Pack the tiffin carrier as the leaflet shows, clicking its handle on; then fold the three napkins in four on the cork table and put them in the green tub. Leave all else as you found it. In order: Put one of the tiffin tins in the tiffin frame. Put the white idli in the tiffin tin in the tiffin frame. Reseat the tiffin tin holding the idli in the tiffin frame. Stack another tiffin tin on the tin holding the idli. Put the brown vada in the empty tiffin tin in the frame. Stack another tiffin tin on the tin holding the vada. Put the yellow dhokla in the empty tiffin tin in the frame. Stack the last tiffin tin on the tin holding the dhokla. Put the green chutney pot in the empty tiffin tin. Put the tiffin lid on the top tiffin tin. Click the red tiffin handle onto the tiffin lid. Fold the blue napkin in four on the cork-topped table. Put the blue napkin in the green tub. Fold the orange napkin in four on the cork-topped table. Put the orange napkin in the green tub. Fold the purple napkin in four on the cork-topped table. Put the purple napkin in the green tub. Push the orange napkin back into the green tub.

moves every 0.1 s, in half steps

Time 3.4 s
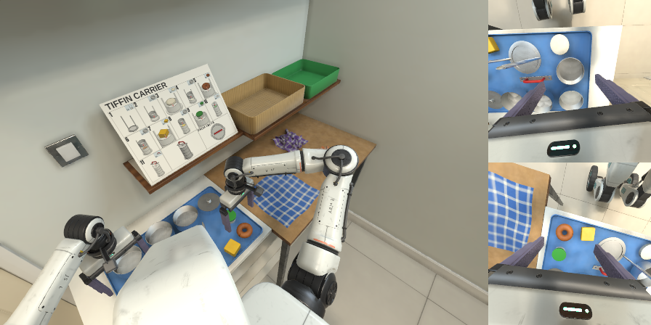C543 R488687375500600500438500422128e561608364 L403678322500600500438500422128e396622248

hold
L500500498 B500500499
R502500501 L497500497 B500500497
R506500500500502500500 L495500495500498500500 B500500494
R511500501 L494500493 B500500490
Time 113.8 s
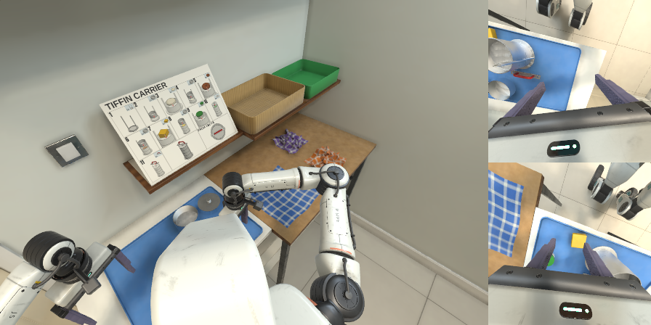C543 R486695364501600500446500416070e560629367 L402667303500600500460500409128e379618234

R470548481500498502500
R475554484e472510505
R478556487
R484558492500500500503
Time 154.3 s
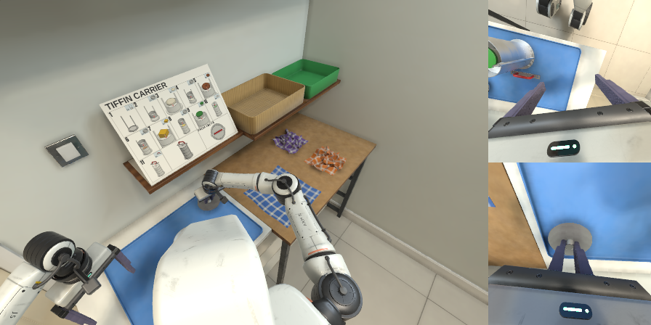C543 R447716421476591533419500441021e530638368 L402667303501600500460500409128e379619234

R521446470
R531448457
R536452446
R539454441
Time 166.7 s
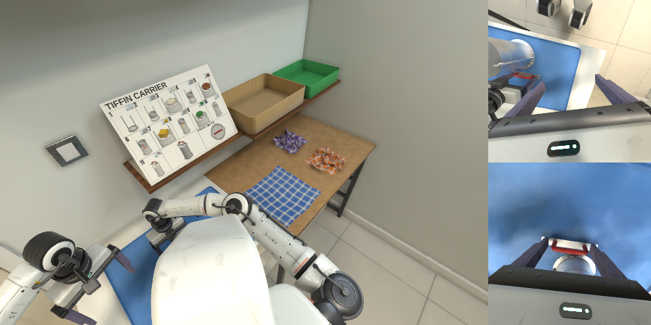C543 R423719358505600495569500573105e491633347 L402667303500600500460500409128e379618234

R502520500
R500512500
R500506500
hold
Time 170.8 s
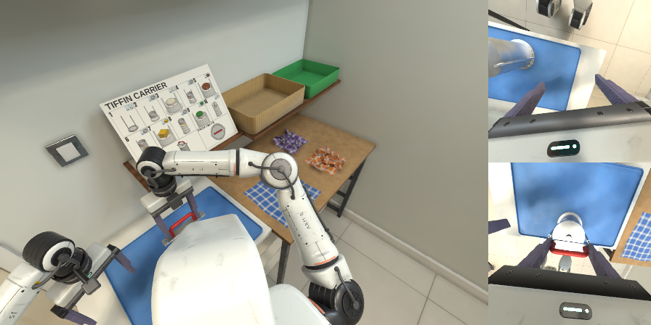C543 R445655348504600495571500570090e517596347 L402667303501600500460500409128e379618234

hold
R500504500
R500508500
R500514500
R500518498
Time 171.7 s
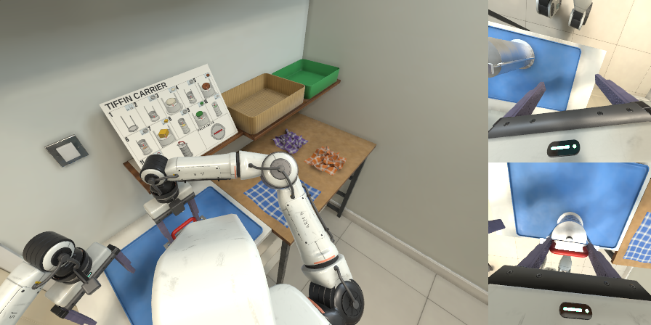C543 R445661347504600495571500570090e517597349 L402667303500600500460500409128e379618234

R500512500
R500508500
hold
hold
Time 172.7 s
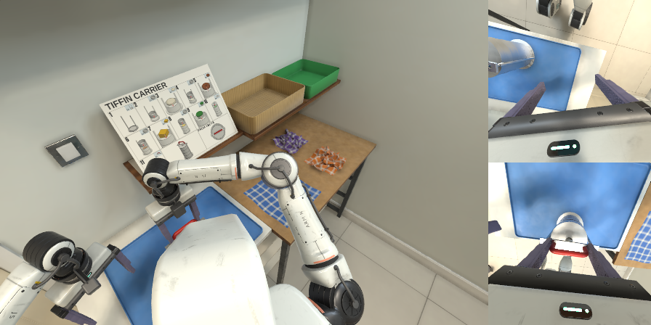C543 R445664347504600495572500570090e518598350 L402667303500600500460500409128e379618234

R500506500
R500506500
R500508500
R500506500
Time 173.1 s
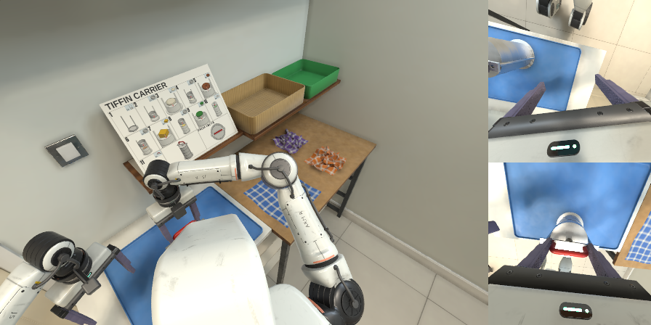C543 R445665347504600495572500570090e517599350 L402667303500600500460500409128e379618234

R500506498
hold
R502502500
hold
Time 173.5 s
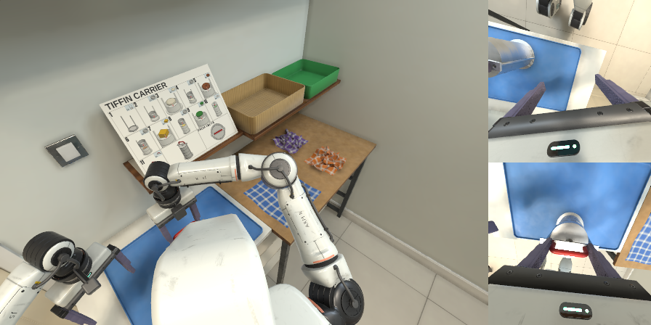C543 R445666347504600496572500570090e518599351 L402667303501600500460500409128e379618234

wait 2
R500500500
R500502500
R500504500
R500506498
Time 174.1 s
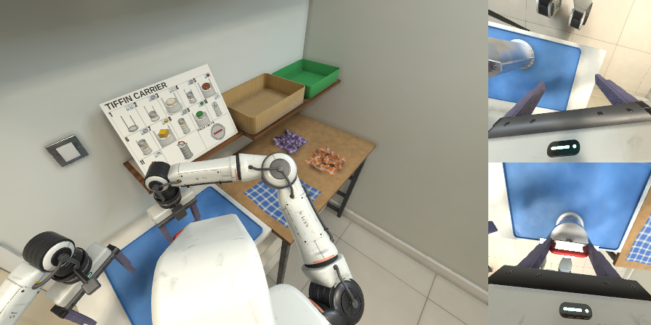C543 R445667347504600495572500570090e518599351 L402667303500600500460500409128e379618234

R500506498
R502506500
R502506500
R502508500
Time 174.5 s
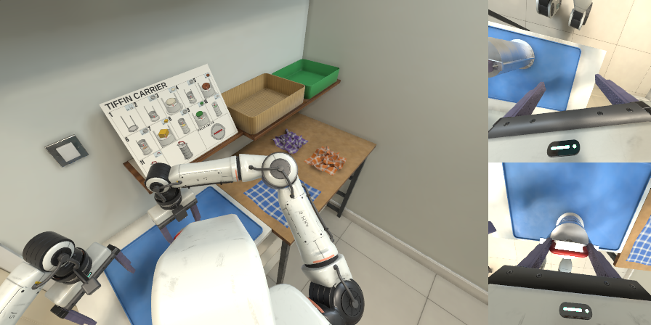C543 R445668347504600496572500570090e518599351 L402667303500600500460500409128e379618234

R500510500
R500512500
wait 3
R502516500
R502518500
R500520500
R500522500
hold
hold
R502526500
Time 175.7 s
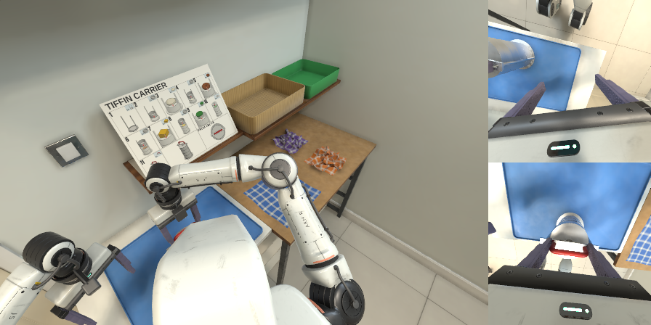C543 R445668347504600496572500570090e517600351 L402667303500600500460501409128e379618234

R502528500
R502530500
R500530498
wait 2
R502528500
R502526500
R502522500
R502518500
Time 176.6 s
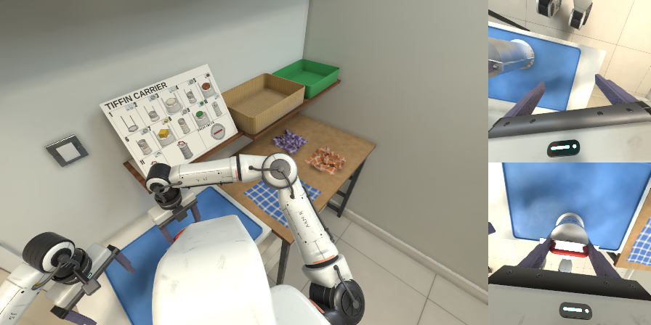C543 R445668347504600496572500570090e518600351 L402667303500600500460501409128e379618234

R500512498
R500508498
R501502498
R502498500
R502492500
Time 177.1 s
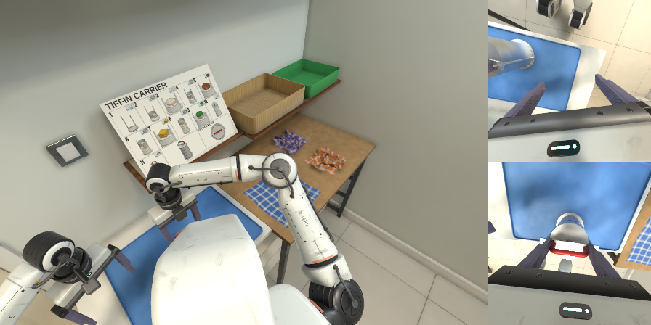C543 R445668347504600496572500570090e518600351 L402667303501600500460500409128e379618234

R501488498
R500486498
hold
hold
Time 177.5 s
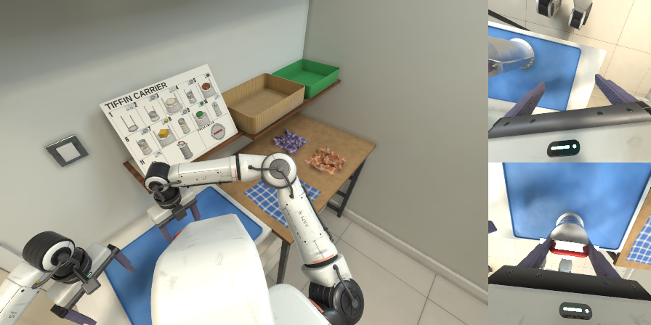C543 R445667347504600495572500570090e517600351 L402667303501600500460500409128e379618234

hold
hold
R500496500
R500500500
R502504500
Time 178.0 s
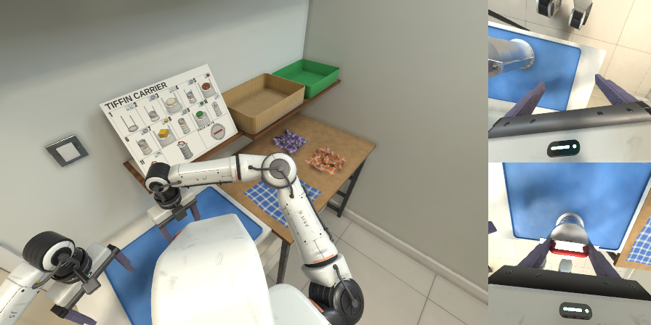C543 R445668347504600495572500570090e518600351 L402667303501600500460500409128e379618234

R502502500
hold
hold
R500500500500500500510
R500500500500500500506
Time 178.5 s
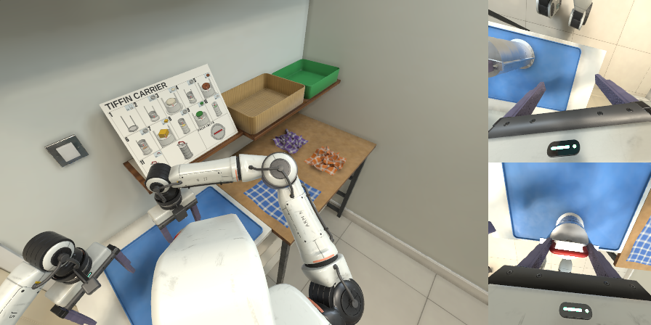C543 R445668347504600496572500570090e518600351 L402667303500600500460500409128e379618234

hold
hold
hold
hold
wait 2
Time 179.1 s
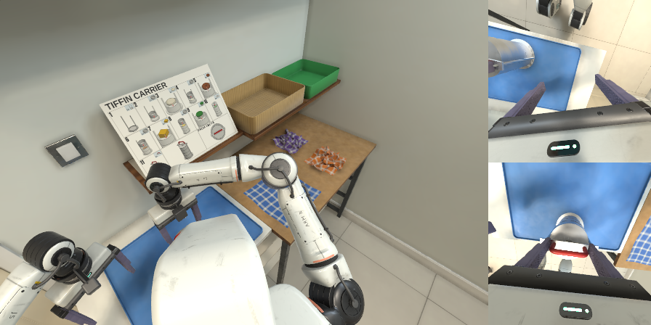C543 R445668347504600496572500570096e518600351 L402667303500600500460500409128e379618234

R500494500
R500484500
R500474500
R500468500
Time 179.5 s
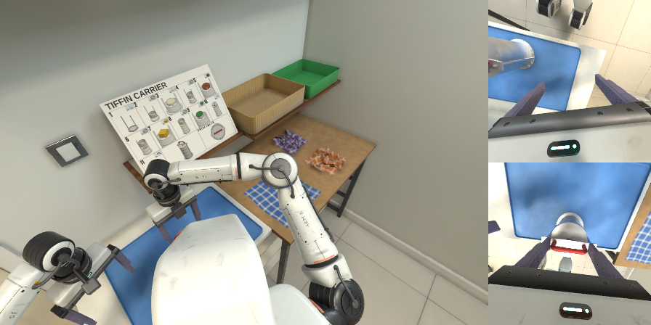C543 R445664347504600496572500570096e518599350 L402667303500600500460500409128e379618234

R500464498e499482486
R500462498
R500464500
R500470502
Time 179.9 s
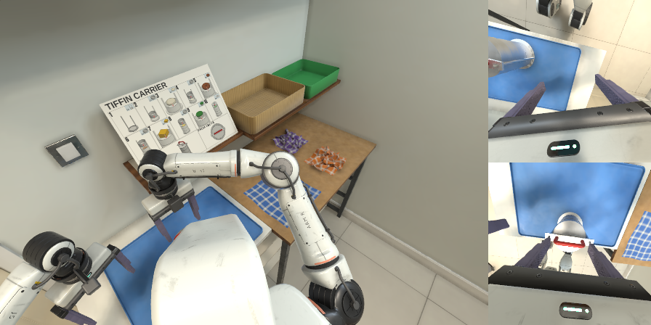C543 R445656347504600496572500570096e517596348 L402667303500600500460500409128e379618234

R500478500
R500484498
hold
hold
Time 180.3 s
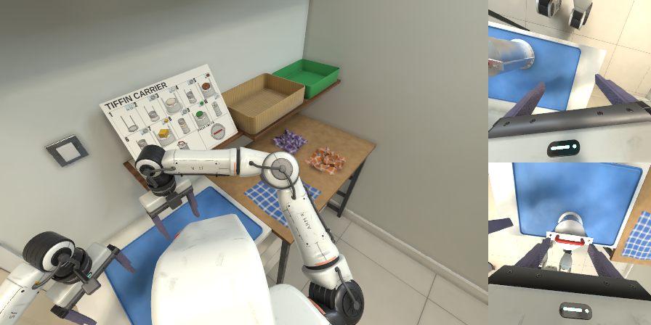C543 R445653347504600495572500570096e517595347 L402667303500600500460500409128e379618234

hold
hold
R502500500 L500498498500494500500
R504500499502500501497 L499496496500486500495
R503500497 L500494494500478498500
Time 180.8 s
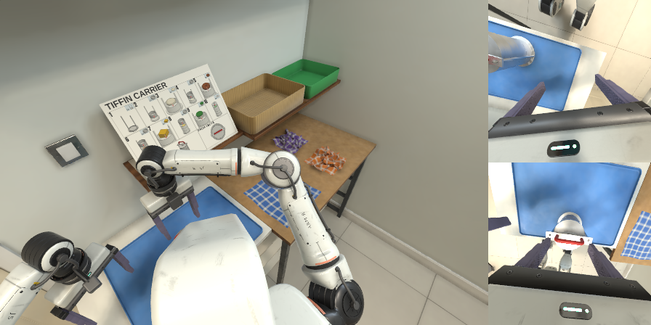C543 R446653347503600497572500570095e518594347 L402666303501600500466500406127e379618234

R505500495503502503500 L500492494501472496500
R505500495503502503497 L499492494503468495495
R507498496505500503495 L500490492501466496500
R507498496505500503500 L500490492500466494495
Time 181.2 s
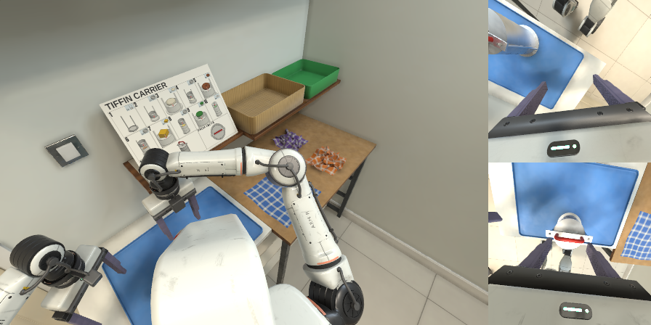C543 R447653346501600500572500569088e521593347 L402664301504600502491502400113e378618231

R507500494503502503497 L500492492500464494500
R507500494503502503500 L498492492501464496495
R507498496505502505500 L500490492501466496500
R505498497 L500490492501466496495e500494482
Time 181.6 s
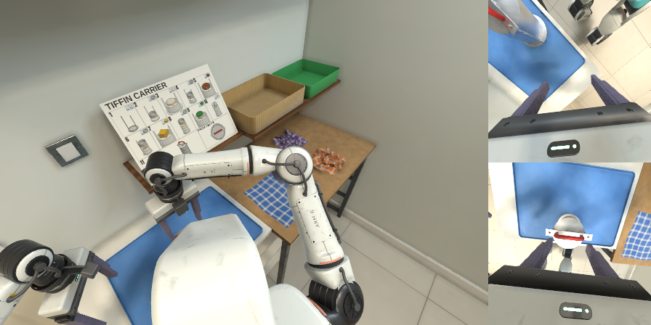C543 R449653345498600503573500568085e524591347 L402662299507600504519503402103e378617228

R505500495503500503495 L500490492501466496500e501490479
R507500494503502503500 L498492492501466496495
R507498494505502503497 L500490492501466496500
R507500494505502503500 L498490492501464496495
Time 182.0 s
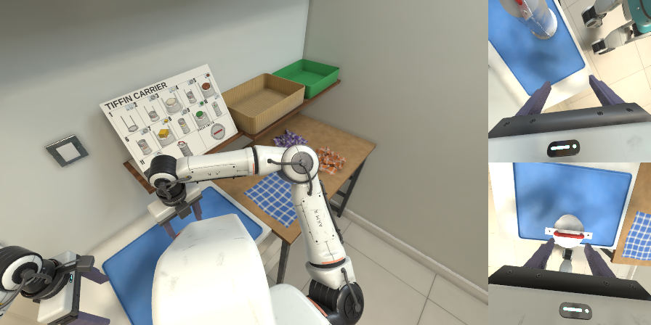C543 R450652343496600506574499567077e527590347 L402660297509599507544503410093e378616223

R507500494503500503500 L498492492503464495500
R505500497503500503500 L499492494502466493495
R505498497505502503495 L500490494500466494500
R507498494505502503500 L500490492501466496495
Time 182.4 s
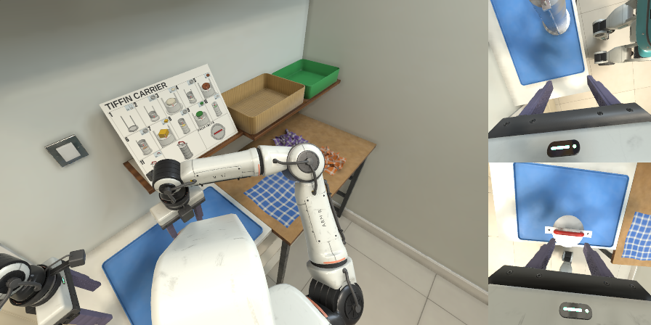C543 R451652342493599509575499567072e530589347 L401658296511599511567501426083e378616220

R507500494503502505497 L498490492501466496500
R507500494503500505500 L496492493501466496495
R507498496505500503500 L497494495503464497500
R505498497505502503500 L496494493504464499495e504492474
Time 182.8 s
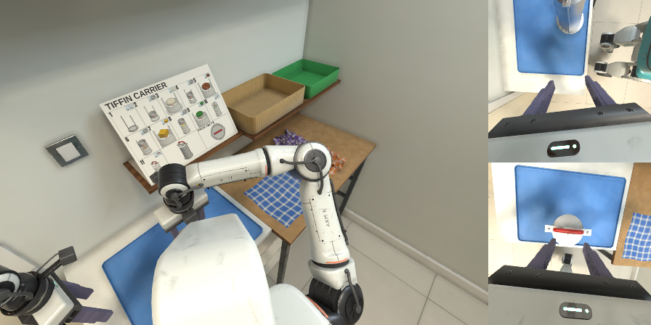C543 R453652341490599513575499566069e533588346 L401656294510598516585500447073e378616215

R507500494503502503495 L496494493504466501500
R507500494503502503500 L499494494504466501496
R507498494503502503500 L499496494506466500500
R507498494505500503500 L496496493506466500496
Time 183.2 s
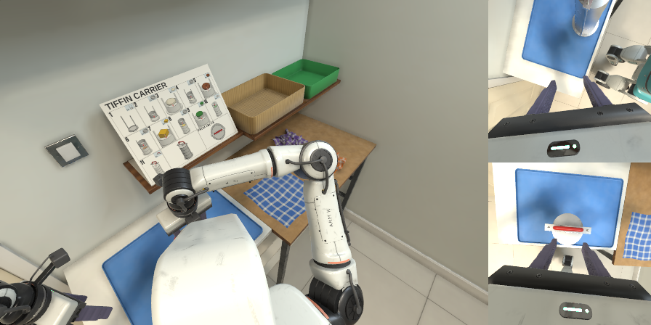C543 R454652340487598515576500565064e536586346 L400655293504597522596503472065e379615210

R507500496505500503495 L494494491504466499500
R505500497503502503500 L496494493504464499497
R505498497503502503500 L496496493504464501494
R507498494505500503500 L496496493504466501500
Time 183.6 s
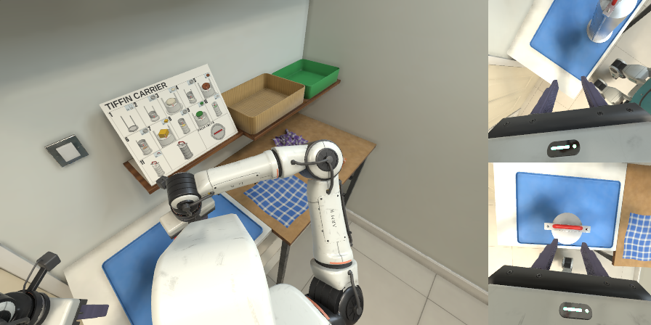C543 R456652339485597519577499564059e538585345 L399654291497597526600503499059e379615207

R507500494505502503495 L496494493506466500497
R507500494503502503500 L496494493506466499500
R507498494503502503497 L496496491504466499497
R507498494503500503500 L494496491504464501500e506490490
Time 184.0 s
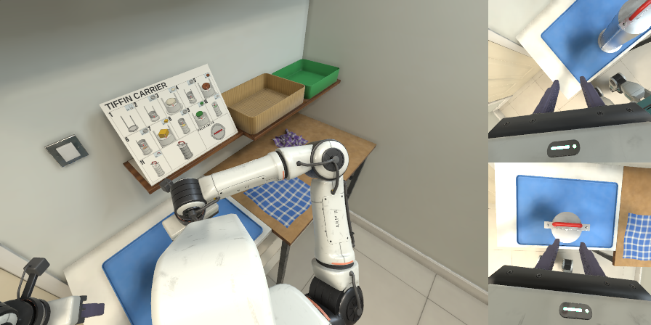C543 R457652338483596522577500563051e541584344 L398653289490596528597502526053e380614204

R505500495505500505500 L496496491504464501497e508486490
R507500494505502505500 L496494491504466499500
R507498496503502503495 L496494491504466499497
R505498497503502503500 L496496493504468501500
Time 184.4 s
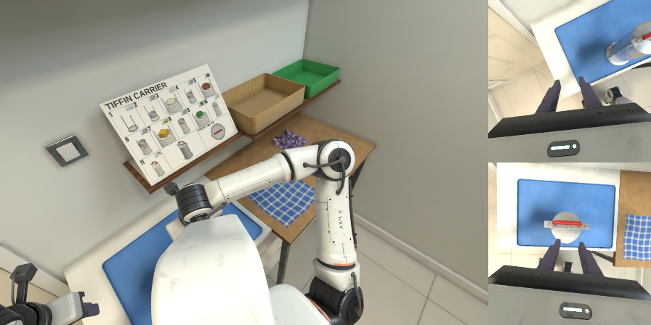C543 R458651337480595525578500562046e543583343 L397652287483595528586501551047e381612203

R505500497 L496496493504472501500
R503500497502500501500e506492492 L499496494502480500500
R501498498 L497498497502488500500
L498500499500494500500
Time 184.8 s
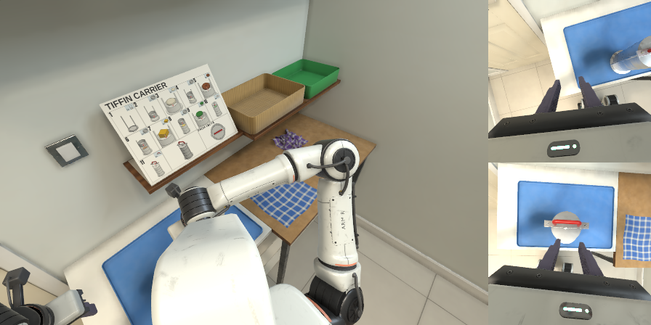C543 R459651336479594527578500562046e545582342 L396651286479594527578500562047e381610203

L500500500500498500500
hold
hold
hold
B500500497
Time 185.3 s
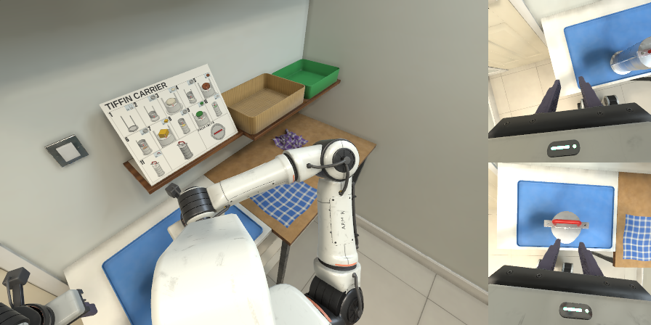C543 R459651336479594527578500562046e545582342 L396651286479594527578500562047e382610203

B500500491
B500500483
B500500476
B500500470
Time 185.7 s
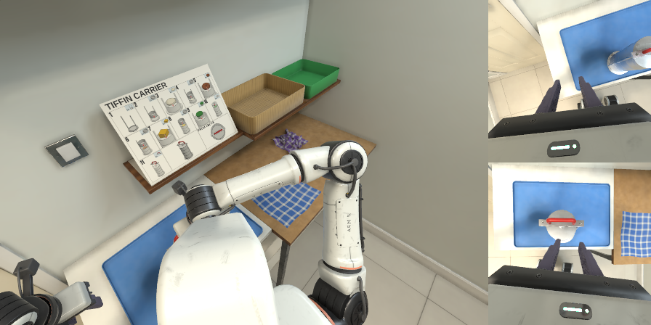C543 R464651338480594528581500559046e549582340 L399651291480594528581500558047e380610209

B500500465
R502500501 L500500502 B500500459
B500500453
B500500447
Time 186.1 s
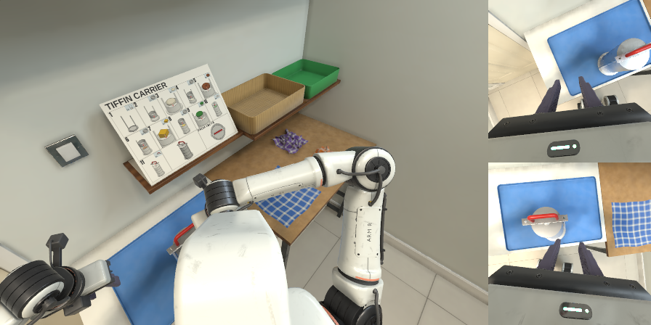C543 R476651343484594530588500548046e561582334 L405651305484594530588500548047e376610225

B500500442
B500500438
B500500433
B500500429
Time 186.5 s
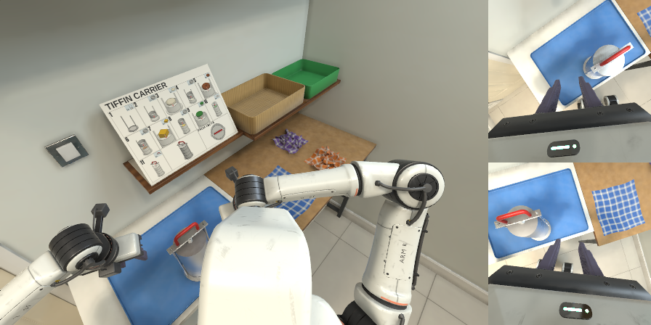C543 R495651347490594532595500530046e577582321 L419651323490594532595500530047e375610251

B500500427
L502500500 B500500424
B500500422
R502500500 B500500420
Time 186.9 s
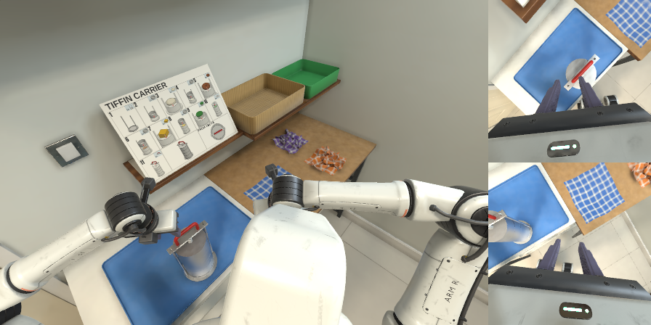C543 R519651347497594534600500507046e593582303 L440651341498594534600500507047e380610281

B500500419
B500500418
B500500418
B500500418
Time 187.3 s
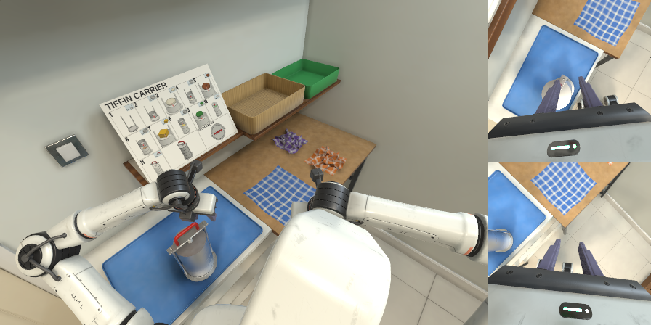C543 R545651340506594533598500481046e605582278 L466651355506594533598500481047e393610312

B500500419
B500500421
B500500424
B500500427
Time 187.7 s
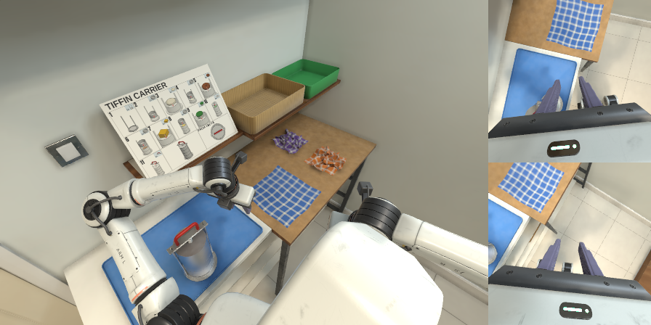C543 R567651327514594531591500458046e610582253 L494651361514594531591500458047e413610338

B500500429
B500500433
B500500437
B500500442
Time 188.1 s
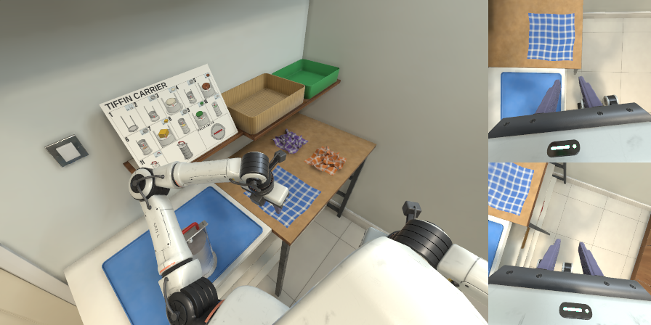C543 R583651313520594527580500440046e610582231 L519651361520594527580500440047e435610355

B500500447
R498500500 B500500452
B500500457
B500500464
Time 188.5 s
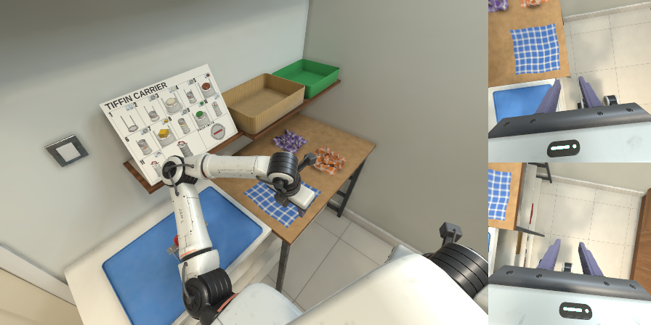C543 R592651300524594524570500428046e606582216 L537651358524594524570500428047e452610365

R500500502 L499500502 B500500470
B500500476
B500500483
L498500500 B500500490
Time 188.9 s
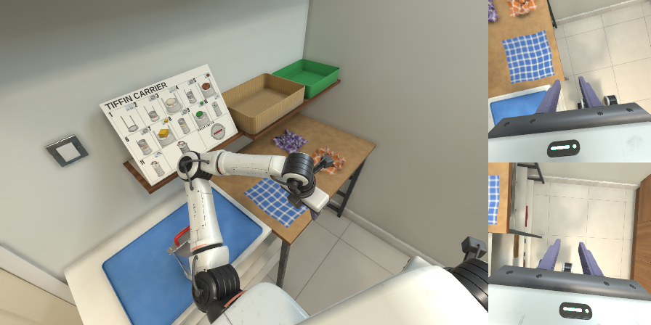C543 R596651294526594522564500423046e603582208 L545651355526594522564500423047e461610369

R498500500 B500500496
B503500499
B509500500
B517500500
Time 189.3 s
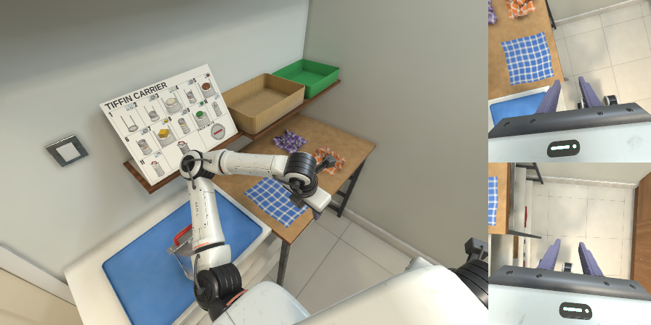C543 R597651294526594522563500423046e604582209 L547651356527594522563500423047e463610370

B523500500
B529500501
B535500501
B541500500
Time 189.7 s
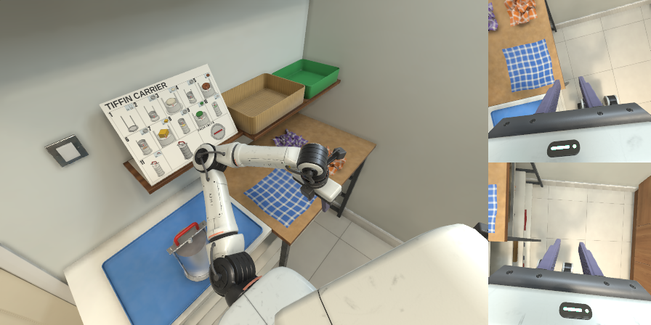C543 R607651302526594522563500423046e614582217 L556651364527594522563500423047e473610378

B546500500
B551500501
B555500501
B559500500
